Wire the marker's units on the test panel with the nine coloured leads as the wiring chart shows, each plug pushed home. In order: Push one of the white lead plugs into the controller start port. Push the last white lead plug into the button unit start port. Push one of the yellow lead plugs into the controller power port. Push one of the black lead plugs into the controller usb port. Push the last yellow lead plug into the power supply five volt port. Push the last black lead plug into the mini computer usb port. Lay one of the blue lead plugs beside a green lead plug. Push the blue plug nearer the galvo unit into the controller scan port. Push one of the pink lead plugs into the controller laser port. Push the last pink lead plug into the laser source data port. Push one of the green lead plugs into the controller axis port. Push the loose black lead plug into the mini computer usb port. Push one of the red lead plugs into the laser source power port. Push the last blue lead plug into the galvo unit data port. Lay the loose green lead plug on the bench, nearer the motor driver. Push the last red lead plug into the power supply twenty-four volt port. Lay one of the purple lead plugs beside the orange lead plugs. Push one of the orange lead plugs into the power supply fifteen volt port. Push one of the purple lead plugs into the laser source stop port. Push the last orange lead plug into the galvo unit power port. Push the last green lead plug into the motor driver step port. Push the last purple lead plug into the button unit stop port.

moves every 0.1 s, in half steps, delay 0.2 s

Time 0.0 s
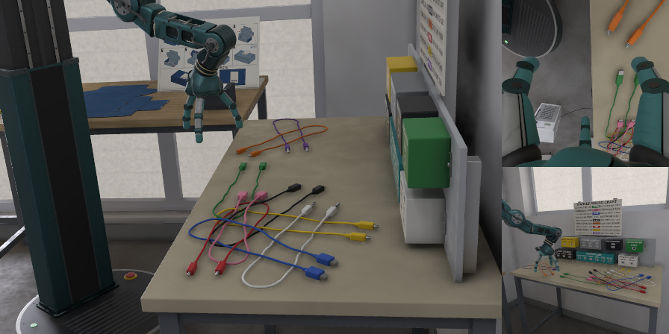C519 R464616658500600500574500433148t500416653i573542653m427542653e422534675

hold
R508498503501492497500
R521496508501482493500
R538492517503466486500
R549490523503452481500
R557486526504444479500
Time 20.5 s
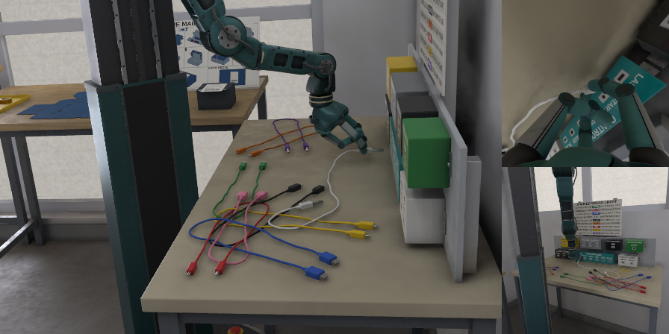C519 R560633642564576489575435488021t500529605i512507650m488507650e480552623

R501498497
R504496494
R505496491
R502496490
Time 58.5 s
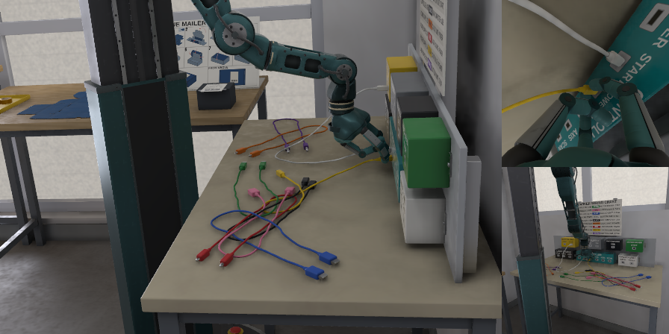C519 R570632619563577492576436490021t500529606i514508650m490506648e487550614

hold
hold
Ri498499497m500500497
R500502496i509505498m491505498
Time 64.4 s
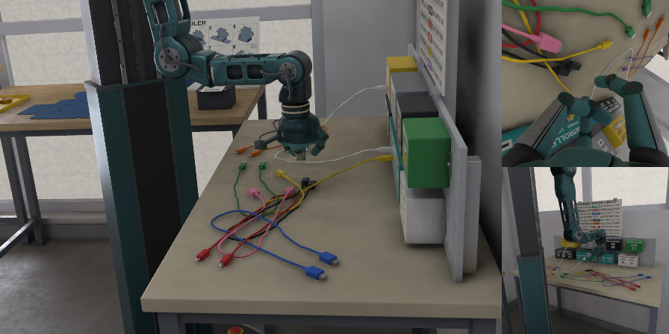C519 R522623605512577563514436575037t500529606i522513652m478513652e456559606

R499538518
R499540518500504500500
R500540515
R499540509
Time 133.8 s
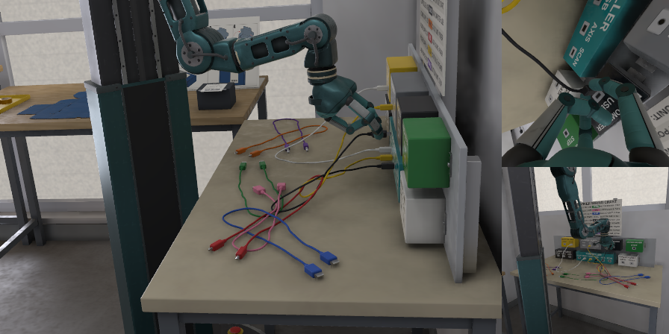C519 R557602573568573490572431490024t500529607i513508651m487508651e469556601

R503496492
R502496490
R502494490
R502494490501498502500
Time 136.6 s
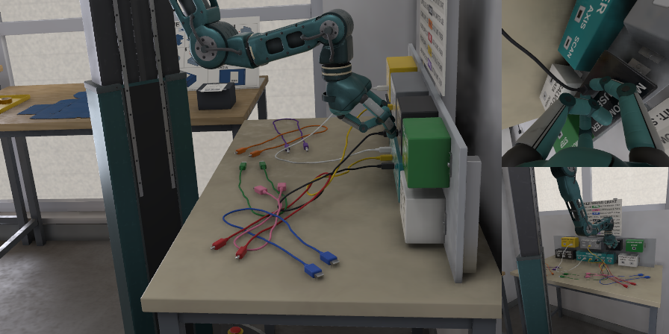C519 R562600568566575491574433489024t500529607i514508651m488507650e477553597

R498498501
hold
hold
hold
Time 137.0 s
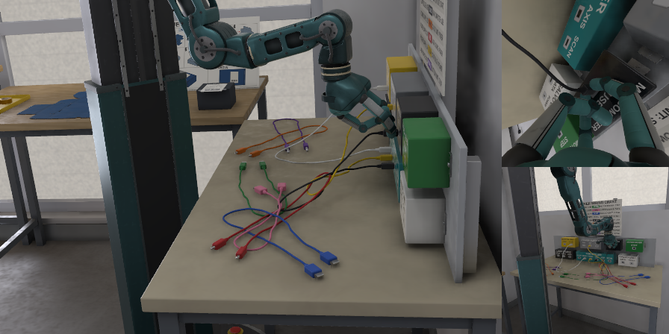C519 R562600568567574490573433490024t500529607i515508651m488507650e476554597

Ri499499498m500500498
Ri509505498m491505498
Rm491505498
Rt500500499i509505498m491505498
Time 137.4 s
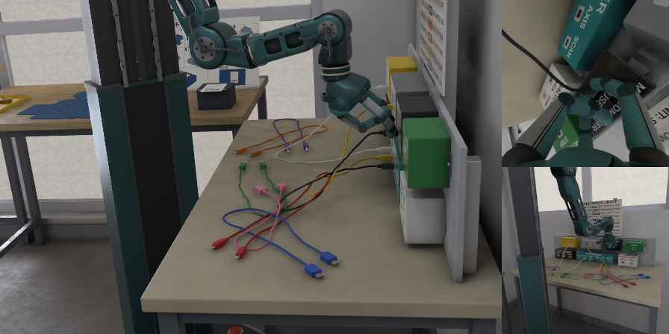C519 R562600568567574490573433490027t500529607i517510650m486508649e476554597

Ri505503502m492504502
Ri501500503m497502504
Ri498499503m500500504
Rt500500501
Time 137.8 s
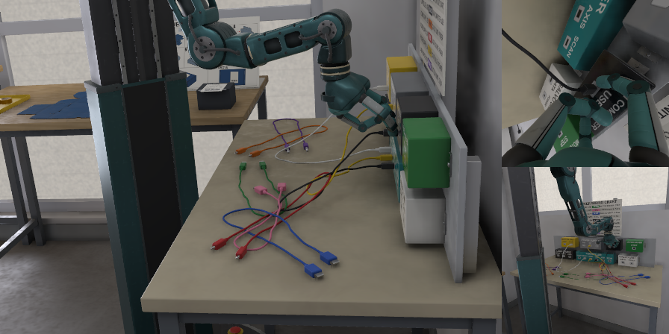C519 R562600568567574490573433490041t500529606i525514650m476514649e476554597

R498500501i498499501m502499501
hold
hold
hold
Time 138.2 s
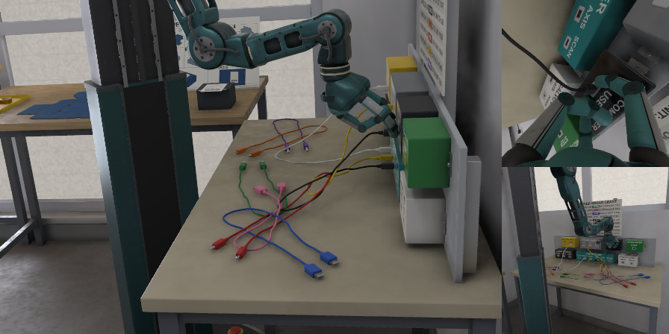C519 R562600568567574490573433490038t500530607i522513652m477513652e476554597

R481488502
R460476502
R432478483501500502500
R416492460501500506500
R423514433501512506500
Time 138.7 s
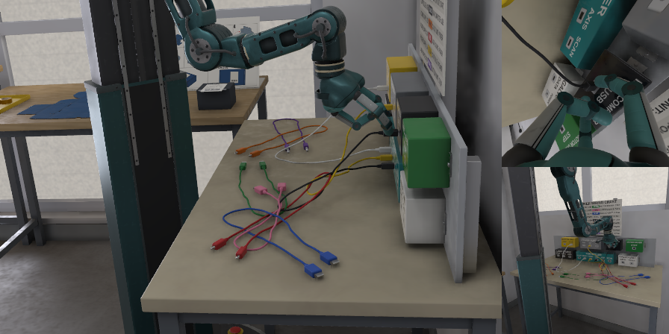C519 R557597568566574490573433490037t500529607i522513652m478513652e471556598

R444534415502526504500
R464554415501542502500
R476570428501554502500
R481578441499560503500
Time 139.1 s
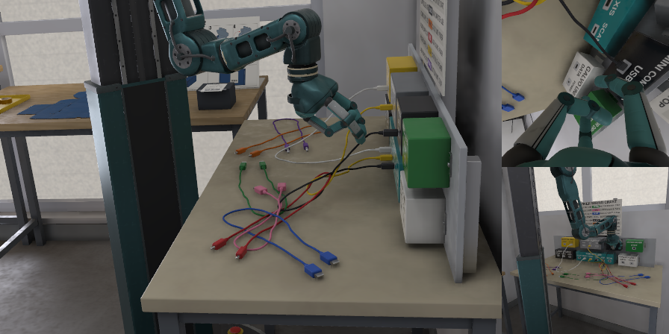C519 R542601553563576483573435480037t500530607i522513652m478513652e466557596

R484574448498558501500
R486558458500546500500
R489542470500532500500
R496522484500518500500
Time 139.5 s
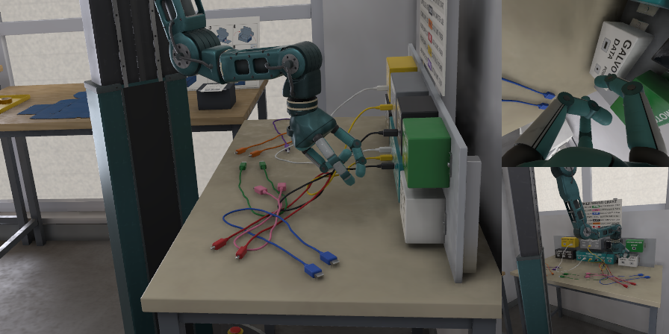C519 R538617540550577460560436452037t500529607i522513652m478513652e468556594

hold
hold
hold
R500500500 B500500499
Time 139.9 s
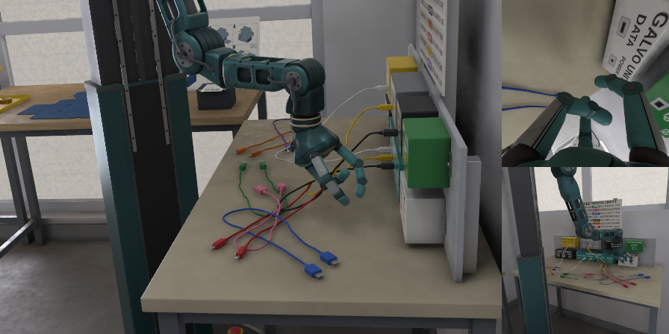C519 R537621536545577455554436446037t500530607i522513652m478513652e469555593

B500500489
B500500471
R499500498 B500500454
B500500445
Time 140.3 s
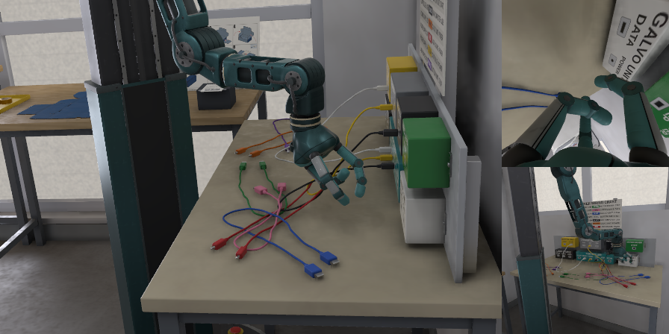C519 R535621535544577454553436445037t500529607i522513652m478513652e468555592

B500500446
R497498499 B500500456
B500500474
R503500501
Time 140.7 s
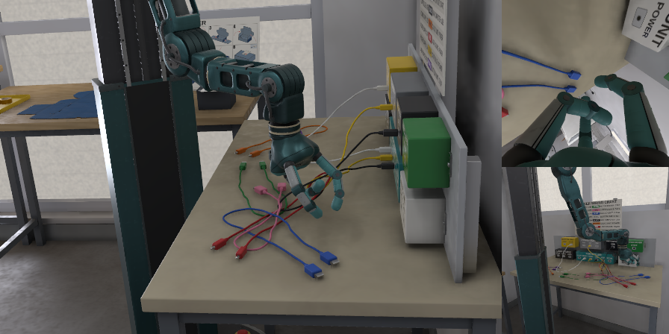C519 R522621522538577448545436438037t500530607i522513652m478513652e463555588

R503502503
R503500503
hold
hold
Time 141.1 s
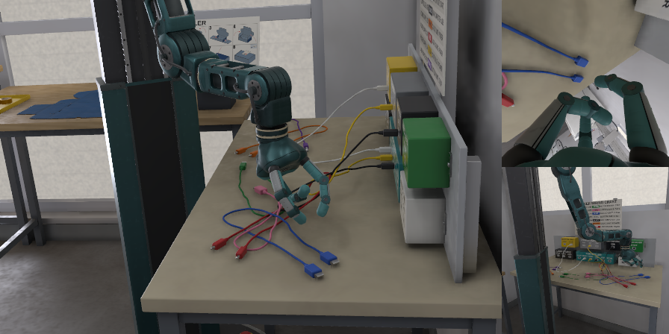C519 R517621518535577447542436436037t500529607i522513652m478513652e461555587

hold
hold
R506512498500502500500
R513524495500506500500
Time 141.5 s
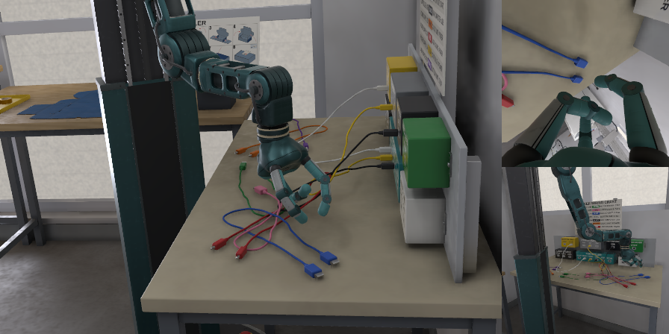C519 R517621518536577447543436436037t500529607i522513652m478513652e461555587

R521538489500508500500
R524548485500510500500
R521556487500508500500
R516554491500506500500
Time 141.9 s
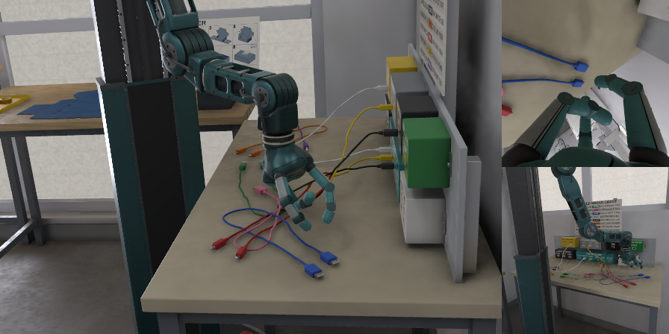C519 R520627517533577445540436434037t500530607i522513652m478513652e466553583

R507544497
R502530499
R500518500
R500510500
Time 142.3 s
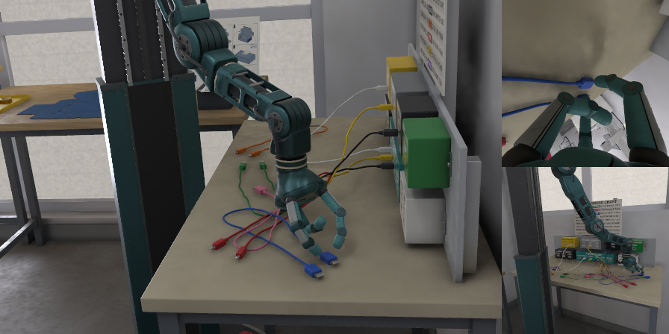C519 R523637515531577444537436433037t500529607i522513652m478513652e472549577

hold
hold
hold
hold
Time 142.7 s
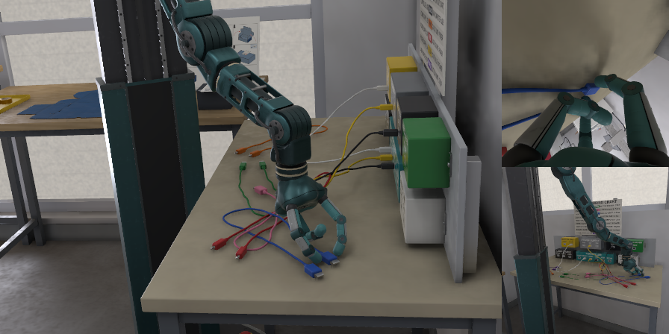C519 R523639515531577444537436433037t500529607i522513652m478513652e473548576

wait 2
Ri492495500m509495500
Ri483490494m516491494
Ri483490493m517490493
Ri481489489m518489489
Rm518489489
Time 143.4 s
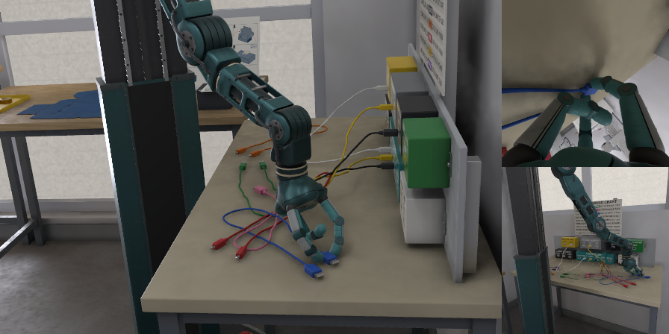C519 R523639515531577444537436433027t500530607i516509652m484509651e473548576

hold
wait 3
R500484500
R497468503
R490454513497490499500
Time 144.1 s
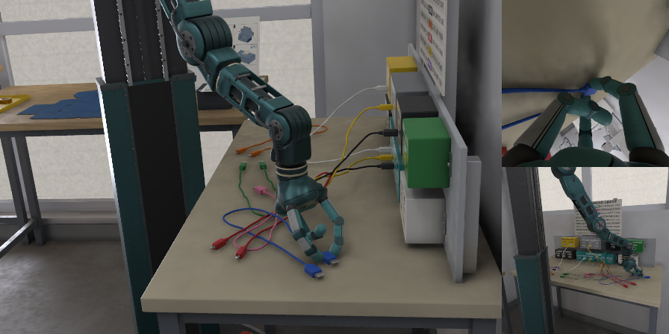C519 R523639515531577444537436433027t500530607i515509652m485509651e473548577

R481446526495478498500
R469440539493466494500
R462434549492456492500
R456428556491448493500
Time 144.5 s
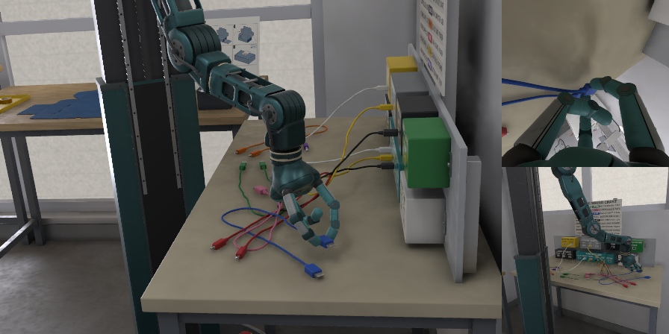C519 R521630518536576445542435437027t500529607i515509652m485509651e465553584

R455424558490444491500
R454424561492442491500
R456428560493442490500
R459440557497440493500
